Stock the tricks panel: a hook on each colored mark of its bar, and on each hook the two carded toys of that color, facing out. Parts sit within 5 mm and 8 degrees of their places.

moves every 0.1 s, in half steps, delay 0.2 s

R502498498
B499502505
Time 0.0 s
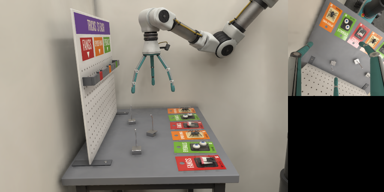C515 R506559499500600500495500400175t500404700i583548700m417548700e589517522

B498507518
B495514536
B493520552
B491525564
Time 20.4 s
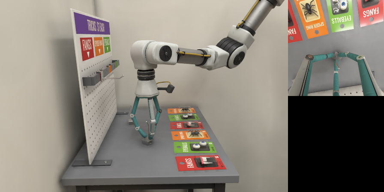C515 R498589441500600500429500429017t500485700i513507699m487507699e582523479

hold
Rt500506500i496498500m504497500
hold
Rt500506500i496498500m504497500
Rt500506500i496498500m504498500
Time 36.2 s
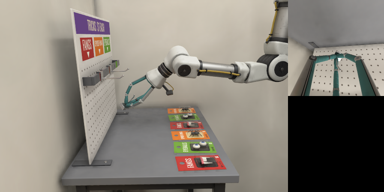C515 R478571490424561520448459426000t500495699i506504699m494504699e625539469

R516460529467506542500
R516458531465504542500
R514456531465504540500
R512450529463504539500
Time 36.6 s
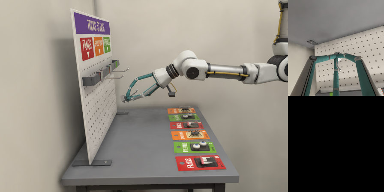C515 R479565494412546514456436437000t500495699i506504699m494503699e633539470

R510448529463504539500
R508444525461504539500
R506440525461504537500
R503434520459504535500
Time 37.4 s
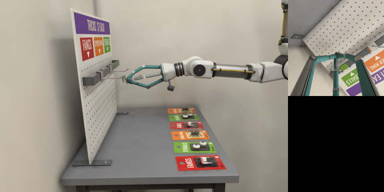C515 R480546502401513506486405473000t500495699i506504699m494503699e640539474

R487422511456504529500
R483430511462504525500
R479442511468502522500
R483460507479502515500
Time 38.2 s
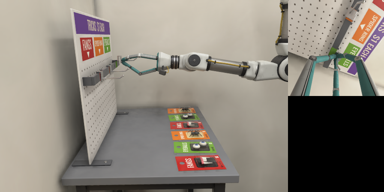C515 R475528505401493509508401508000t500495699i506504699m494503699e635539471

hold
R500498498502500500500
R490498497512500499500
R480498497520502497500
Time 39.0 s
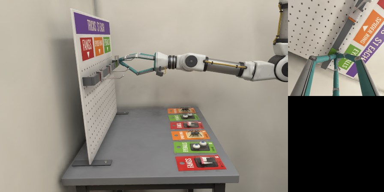C515 R472528505401493509507400500000t500495699i506504699m494503699e632539472

R498510498
R500518498
R502524498
R504526498
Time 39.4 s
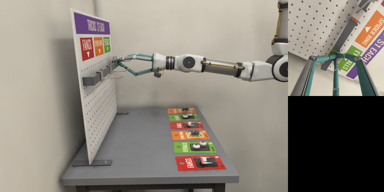C515 R470530505401493509507400498000t500495699i506504699m494503699e630539472

R504520498
R504514498
R502508498
Ri493495497m508496497
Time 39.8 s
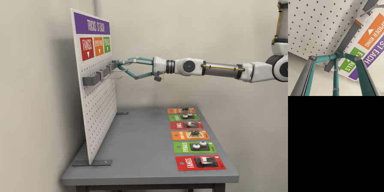C515 R471534505401493509507400498000t500495699i506504699m494503699e631539472

hold
hold
R504496498t500503499i494497498m506497498
Rt500501499i498499499m502499499
Rt500499500i501500500m499500500
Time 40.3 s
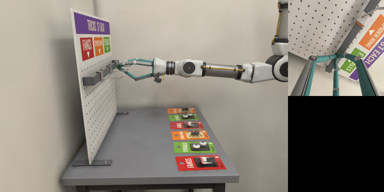C515 R471534505401493509507400498000t500495699i506503699m494503699e631539473

Rt500499500i501501500m499501500
R506498498t500498500i502501500m498501500
R512496499t500497500i502501500m498501500
R536496497t500494500i505503500m495503500
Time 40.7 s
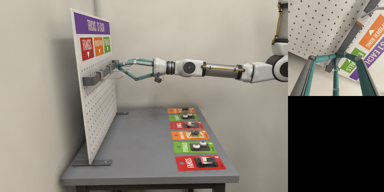C515 R471534505401493509507400498004t500493699i508504699m493504700e631539473

R567494495t500489500i509505500m491505500
R603494493500500498500t500485500i513508500m487507500
R627496493500498494500t500483500i515509500m485509500
R622512505503496482500t500483500i516509500m485509500
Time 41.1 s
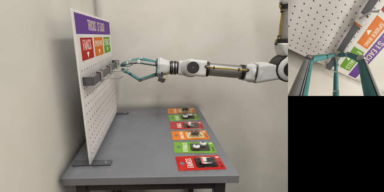C515 R476534505401493509507400498020t500484699i515508699m486508700e635539472

R599532517504494468500t500484500i514508500m486508500
R572548525505492456500t500490500i508505500e566484559
R554556528504492450500e541486565
R547558519504494448500e524490550
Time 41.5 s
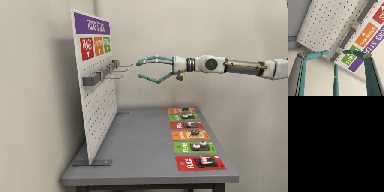C515 R493537506400503507496400497063t500462699i533519699m468519700e652538474

R545556511504498446500e510496531
R544552497504502446500
R545548489506506446500
R546544479506510446500
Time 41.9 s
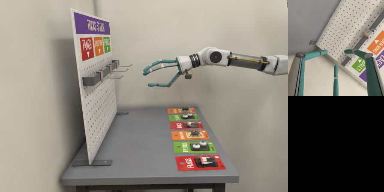C515 R501549509405530505470405494068t500460699i535520699m465520700e658536482

R546542473508512446500
R548540471508514446500
R550540470508512446500
R556540472504510446500
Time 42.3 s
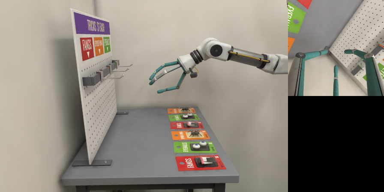C515 R508558507417555510444417493068t500460699i535520699m465520700e656537478

R562540474502506446500
R568542479498504446500
R573542485494502445500
R577544488490500445500
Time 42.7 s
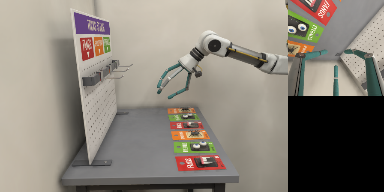C515 R519567503439577516421439494068t500460699i535520699m465520700e649539474

R579544492486500445500
R583544496482498447500
R582544498480500448500
R574538501481500455500
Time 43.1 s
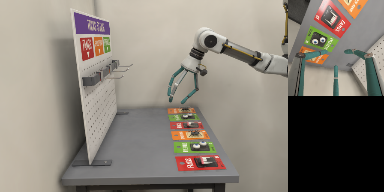C515 R533575501463592511407463497068t500460699i535520699m465520700e643539475

R562532503483500463500
R542520501
R524508500493500487500
hold
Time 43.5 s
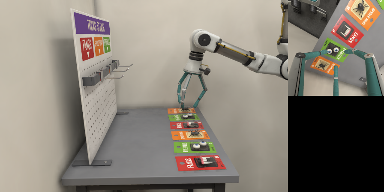C515 R544581501483599502401483500068t500460699i535520699m465520700e639539477

hold
hold
hold
R498510500500500494500
R492522499501500488500
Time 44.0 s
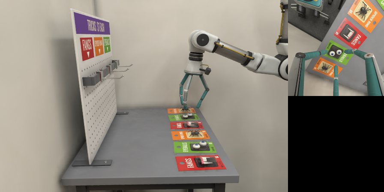C515 R545582501486599500401486500068t500460699i535520699m465520700e639539477

R490538499499500482500
R490548499499500480500
R492548499499500482500
R496542500499500486500
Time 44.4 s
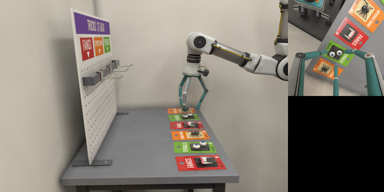C515 R544585501492600500400492500068t500460699i535520699m465520700e634539479

R498528498
hold
R502504498500500498500
hold
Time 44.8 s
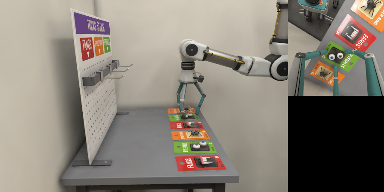C515 R544592501499600500400499500068t500460699i535520699m465520700e631539479

hold
hold
Rt500505500i496497500m505498500
hold
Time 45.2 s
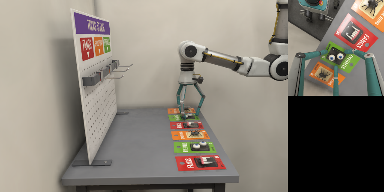C515 R544592501500600500400500500068t500460699i535520699m465520700e631539479

Rt500505500i496497500m505497500
Rt500505500i496498500m504497500
Rt500502499i496498499m504498499
Rt500506499i491495498m509495498
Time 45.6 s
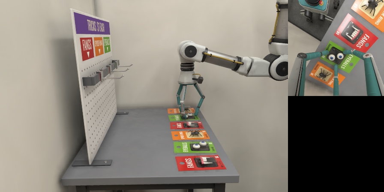C515 R544592501500600500400500500057t500466699i531517700m470517700e631539479

R500488498502500506500i491495498
R496472498503500514500t500506499i491495498m509495498
R484456497506500525500i491495498
R470450496509500535500
R454452495513500543500
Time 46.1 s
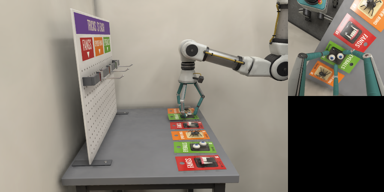C515 R543591501497600501400497500054t500467699i530517699m471516699e632539479

R442458494515500547500
R436464493514502549500
R432468495514502551500
R434470497512502551500
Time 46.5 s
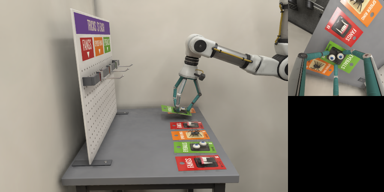C515 R535584501475597507403475499054t500467699i530516699m471516699e637539477

R438470501510500553500
R444466504508500553500
R449466508506498553500
R453464511502496552500
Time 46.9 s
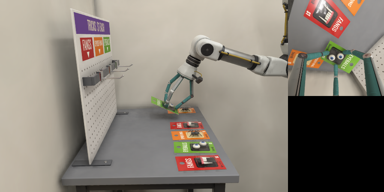C515 R523579501451586513413451498054t500467699i530516699m471516699e644539475

R457464513500494554500i490496498m510496498
R461464513498494554500
R463462513498494554500
R465462511498494552500
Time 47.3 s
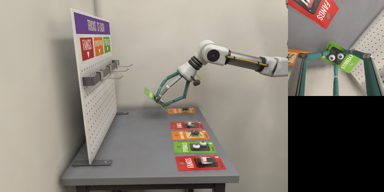C515 R512572503427567512432427496054t500467699i530517699m471517699e653538474

R465462509498496552500
R465462508498496552500
R466462506498496554500
R468464502498498554500
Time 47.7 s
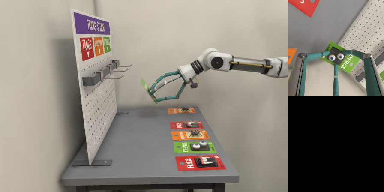C515 R506566504413548509451413495054t500467699i530517699m471517699e657537475

R468464500496498554500
R466462498496498554500
R464462495496498552500
R462464497497498548500
